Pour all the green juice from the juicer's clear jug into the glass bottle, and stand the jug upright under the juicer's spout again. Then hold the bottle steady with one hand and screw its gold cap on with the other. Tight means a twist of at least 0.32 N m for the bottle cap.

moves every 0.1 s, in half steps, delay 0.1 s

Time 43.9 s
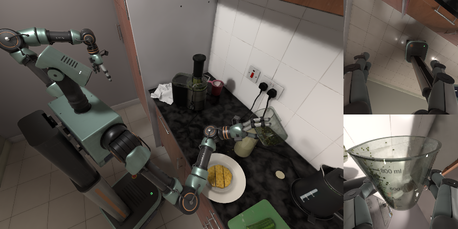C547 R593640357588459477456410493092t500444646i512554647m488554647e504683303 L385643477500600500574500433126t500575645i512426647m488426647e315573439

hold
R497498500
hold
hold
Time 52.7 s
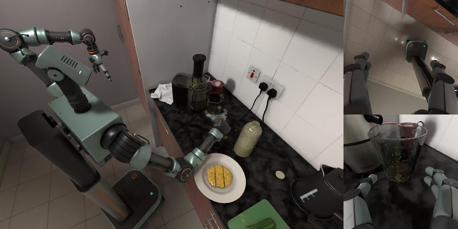C547 R565703443511543589599494491105t500439646i512561647m488560647e502696340 L384643477500600500574500433126t500575645i512426647m488426647e315573439

hold
R500498500500500500500
hold
R500488497497500502500t500508500i500493500m500493500
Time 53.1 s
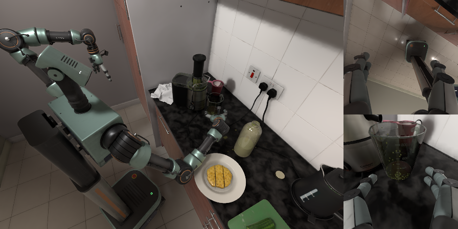C547 R565703442512544589599494489105t500439646i512561647m488560647e501697338 L384643477500600500574500433126t500575645i512426647m488426647e315573439

R505472493488498504500t500512500i500489500m500489500
R516454488479500506500i500489500m500489500
R526444477475504507500t500507500i500490500m500490500
R534430466471508508500t500504500i500496500m500496500
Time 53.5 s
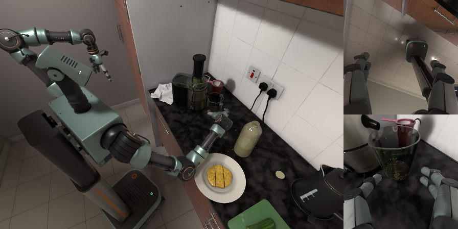C547 R567697440511554584599496490084t500449646i512550647m488550647e504694341 L384643477500600500574500433126t500575645i512426647m488426647e315573439

R543424454469514509500t500504500i500496500m500496500
R549418446472520509500t500501501i500495500m500495500
R550422440476524509500t500498500i500498500m500498500
R553426438481526508500t500501500i500498500m500498500
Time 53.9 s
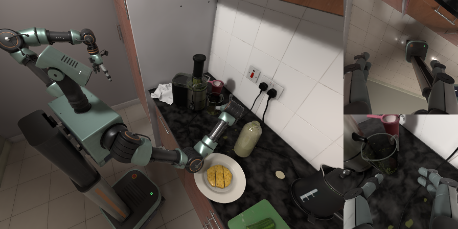C547 R577682430515570570598500479076t500452646i512545647m488545647e514682346 L384643477500600500574500433126t500575645i512426647m488426647e315573439

R553428435486528508500t500513499i500490499m500490499
R553432435491530507500t500503500i500501500m500501500
R555434431492532506500i500502500
R557440430497532505500t500495500
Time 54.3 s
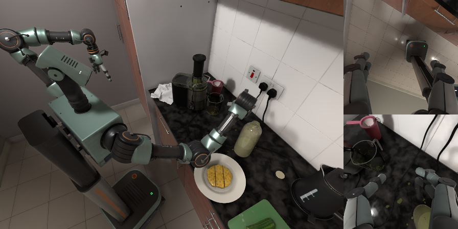C547 R591666415525578557590503456069t500457646i512542647m488542647e522667346 L384643477500600500574500433126t500575645i512426647m488426647e315573439

R560446427498534504500
R562458426501536504500
R563470425502536503500
R568482418504538502500
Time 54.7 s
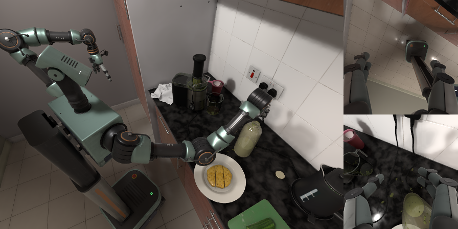C547 R602658401534579551578506437074t500454646i512545647m488545647e525660344 L384643477500600500574500433126t500575645i512426647m488426647e315573439

R565496418504538502500
R558514419502538503500
R551530416499538506500
R543546418495538507500
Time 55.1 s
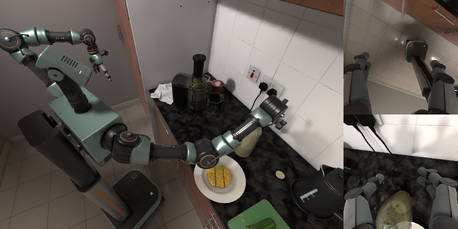C547 R618660381545580540555510417074t500454646i512545647m488545647e527655337 L384643477500600500574500433126t500575645i512426647m488426647e315573439

R534554420492538506500
R525560425491536507500
R516568424489536509500
R510572426487536510500
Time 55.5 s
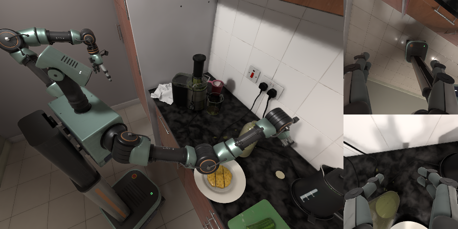C547 R624671366549584524533508406074t500454646i512545647m488545647e526656333 L385643477500600500574500433126t500575645i512426647m488426647e315573439

R506572427486534508500
R500574429485532507500
R497570434485530507500
R496564442487526505500
